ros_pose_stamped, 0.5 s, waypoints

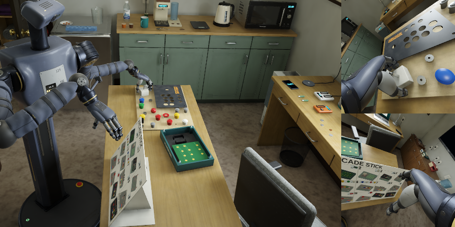R 499 -34 352, 0 0 -100, 97 26 0, 96, tips 15 -12 123, 21 106 124, 4 106 125, -13 107 122, -28 104 102. L 23 724 41, 0 0 -100, -47 -88 0, 76, tips 15 -2 125, 21 -93 125, 4 -93 125, -13 -93 121, -27 -93 108. Base. Camera 1284 -715 1130, -48 68 -55, 79 61 7
right_pose: {position: {x: 0.4992, y: -0.0336, z: 0.3521}, orientation: {x: 0.608, y: 0.794, z: 0.001, w: 0.001}}
right_gripper: {position: 0.0960}
right_thumb: {thumb_x: 0.0149, thumb_y: -0.0121, thumb_z: 0.1231}
right_index: {index_x: 0.0211, index_y: 0.1057, index_z: 0.1242}
right_middle: {middle_x: 0.0040, middle_y: 0.1063, middle_z: 0.1253}
right_ring: {ring_x: -0.0125, ring_y: 0.1067, ring_z: 0.1216}
right_little: {little_x: -0.0281, little_y: 0.1044, little_z: 0.1022}
left_pose: {position: {x: 0.0234, y: 0.7239, z: 0.0406}, orientation: {x: -0.970, y: 0.242, z: 0.000, w: 0.000}}
left_gripper: {position: 0.0760}
left_thumb: {thumb_x: 0.0148, thumb_y: -0.0015, thumb_z: 0.1246}
left_index: {index_x: 0.0213, index_y: -0.0926, index_z: 0.1252}
left_middle: {middle_x: 0.0040, middle_y: -0.0925, middle_z: 0.1254}
left_ring: {ring_x: -0.0127, ring_y: -0.0928, ring_z: 0.1211}
left_little: {little_x: -0.0270, little_y: -0.0932, little_z: 0.1077}
base: {forward: 0.0000, left: 0.0000, turn_left: 0.000}

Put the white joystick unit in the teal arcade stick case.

right_pose: {position: {x: 0.4992, y: -0.0340, z: 0.3521}, orientation: {x: 0.608, y: 0.794, z: 0.001, w: 0.001}}
right_thumb: {thumb_x: 0.0149, thumb_y: -0.0120, thumb_z: 0.1231}
left_pose: {position: {x: 0.0231, y: 0.7241, z: 0.0378}, orientation: {x: -0.970, y: 0.242, z: 0.001, w: 0.001}}
left_gripper: {position: 0.0677}
left_thumb: {thumb_x: 0.0148, thumb_y: -0.0055, thumb_z: 0.1246}
left_index: {index_x: 0.0213, index_y: -0.0866, index_z: 0.1252}
left_middle: {middle_x: 0.0040, middle_y: -0.0875, middle_z: 0.1253}
left_ring: {ring_x: -0.0127, ring_y: -0.0869, ring_z: 0.1211}
left_little: {little_x: -0.0280, little_y: -0.0882, little_z: 0.1087}
